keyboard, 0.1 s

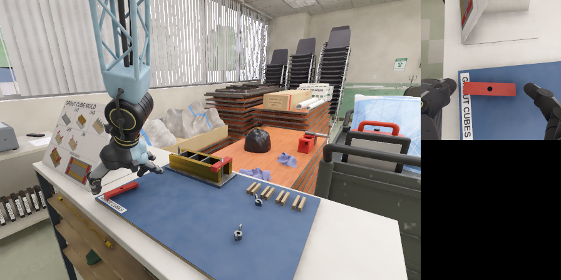R -281 300 554, -38 84 39, 70 -2 71, 112, tips 0 -69 176, 30 125 157, 0 66 178, -30 123 159. Camera 1220, -1 31 95, 100 2 0

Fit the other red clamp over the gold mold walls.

> f8 x1
